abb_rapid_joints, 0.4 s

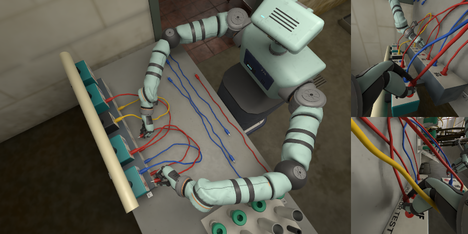R joints 96 43 -79 68 110 -27 -59, 735 -33 47, 66 7 -75, 0 100 10, 3, tips 12 28 104, 14 50 105, 6 38 52. L joints 103 60 -71 61 142 -56 -74, 752 194 199, 66 -8 -75, 0 99 -10, 2, tips 6 -29 103, 14 -50 106, 5 -38 53. Torso joints 132. Base. Camera 694 240 912, -15 -30 -94, -87 50 -2
T_ROB_R: MoveAbsJ [95.6,43.1,-79.5,68.5,109.8,-27.2,-58.7], vmax, fine, tool0;
T_ROB_R: g_MoveTo 3.5;
T_ROB_R: Set_thumb [12.1,28.0,103.9];
T_ROB_R: Set_index [13.6,50.3,104.5];
T_ROB_R: Set_middle [5.8,37.8,52.5];
T_ROB_L: MoveAbsJ [102.6,60.5,-70.8,61.4,141.5,-55.6,-74.1], vmax, fine, tool0;
T_ROB_L: g_MoveTo 1.9;
T_ROB_L: Set_thumb [5.9,-29.3,103.4];
T_ROB_L: Set_index [14.0,-49.6,106.0];
T_ROB_L: Set_middle [5.4,-37.8,52.6];
Set_torso [132.0];
Set_base [0.0,0.0,0.0];

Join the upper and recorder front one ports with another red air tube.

T_ROB_R: MoveAbsJ [94.6,39.9,-75.2,61.8,114.3,-31.4,-64.7], vmax, fine, tool0;
T_ROB_R: g_MoveTo 0.0;
T_ROB_R: Set_thumb [12.9,37.4,101.0];
T_ROB_R: Set_index [15.0,40.7,101.0];
T_ROB_R: Set_middle [5.7,37.9,52.5];
T_ROB_L: MoveAbsJ [102.9,57.1,-69.7,54.9,142.8,-58.5,-76.1], vmax, fine, tool0;
T_ROB_L: g_MoveTo 0.0;
T_ROB_L: Set_thumb [10.6,-40.5,100.2];
T_ROB_L: Set_index [15.4,-37.4,101.9];
T_ROB_L: Set_middle [5.4,-37.9,52.6];
Set_base [0.3,0.1,0.0];
